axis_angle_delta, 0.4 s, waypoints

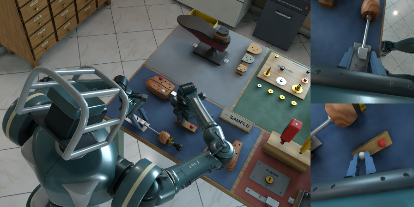R 522 -133 32, 1 -2 -100, -34 -94 1, 15. L 412 5 25, -3 -57 -82, -100 4 0, 42. Base. Camera -263 -386 1308, 51 25 -82, 54 -84 8

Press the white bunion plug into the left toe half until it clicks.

right position: -3.8 -5.8 3.8; rotation: 0.00 -0.01 -1.00 26.3; gripper: 0.0
left position: -1.1 8.6 7.1; rotation: 0.03 0.02 1.00 8.9
base: 0.0 0.0 0.0
